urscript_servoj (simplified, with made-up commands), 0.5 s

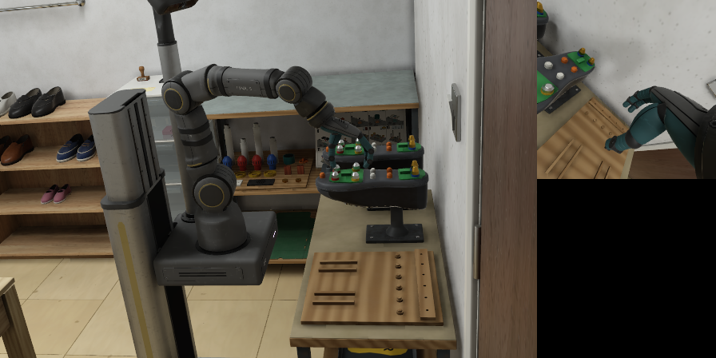R joints -5 -14 -27 103 8 55 -25, 419 -128 271, 0 0 -100, 100 -2 0, 60, tips 12 3 105, 20 76 105, 5 76 105. Torso joints 405. Base. Camera 515 -1448 790, -20 90 -38, 98 17 -11
servoj([-0.0815, -0.2512, -0.4782, 1.8025, 0.1459, 0.9620, -0.4413])
rq_move(64)
set_thumb([0.012, 0.003, 0.105])
set_index([0.020, 0.076, 0.105])
set_middle([0.005, 0.076, 0.105])
set_torso([0.405])
set_base([0.000, 0.000, 0.0000])

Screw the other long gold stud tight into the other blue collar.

servoj([-0.0781, -0.2651, -0.5137, 1.8048, 0.1644, 0.9879, -0.5083])
rq_move(63)
set_thumb([0.012, 0.002, 0.104])
set_base([0.000, 0.000, -0.0003])
